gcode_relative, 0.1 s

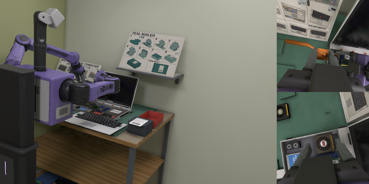R 604 75 882, 0 49 -87, 100 -2 -2, 73. L 630 170 1001, 50 0 -87, 1 -100 1, 34. Base. Camera -1002 -1055 1486, 88 40 -26, 44 -89 10

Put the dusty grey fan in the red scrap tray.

T1 G91 G1 X0.0 Y1.1 Z-7.7
T2 G91 G1 X0.0 Y0.0 Z0.0 A0.0 B0.0 C0.0 S1.1
